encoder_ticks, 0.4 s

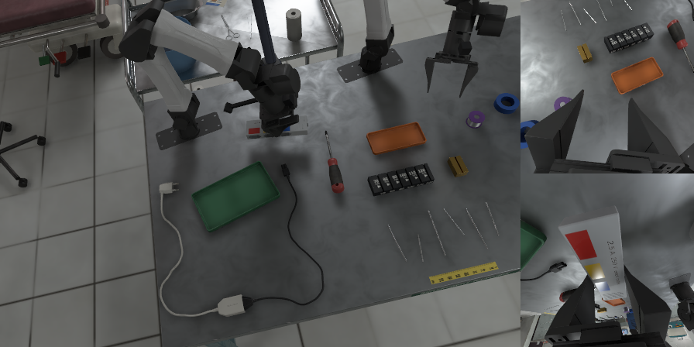R joints 58 -9 127 41 84 -10, 198 -64 61, 11 36 -93, -93 36 3, 50. L joints -46 -14 131 56 51 93, 319 364 125, 52 -37 -77, -66 -75 -8, 75. Camera 859 -240 1015, -49 8 -87, 34 93 -11
2705,1948,3489,2511,3009,1938,50,1525,1892,3541,2682,2625,3109,75

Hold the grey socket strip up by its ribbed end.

2733,1969,3545,2432,3021,1978,39,1525,1892,3541,2682,2625,3109,75
